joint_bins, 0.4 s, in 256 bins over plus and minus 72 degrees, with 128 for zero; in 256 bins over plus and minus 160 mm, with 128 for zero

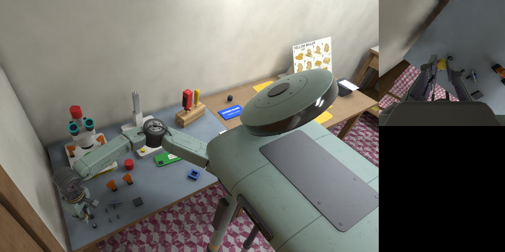R joints -30 98 -89 79 -83 93 -116, 429 561 65, 1 0 -100, 72 -70 0, 20. Torso joints 619. Base. Camera -162 492 1036, 60 -40 -69, -50 -86 6

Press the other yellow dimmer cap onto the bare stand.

152 134 135 152 135 130 157 0 128 128 128 128
